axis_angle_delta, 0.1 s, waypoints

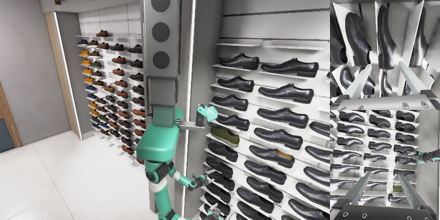R 376 -120 1078, 46 82 -33, -87 49 0, 80. L 348 321 933, 70 71 -9, -2 15 99, 80. Base. Camera 195 -935 2041, -19 90 -39, 98 20 0

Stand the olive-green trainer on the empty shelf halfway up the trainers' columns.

right position: 1.6 -1.9 4.3; rotation: 0.72 -0.48 -0.51 2.2
left position: -2.7 -5.1 -0.4; rotation: -0.99 -0.13 -0.07 17.2
base: 0.0 0.0 0.0
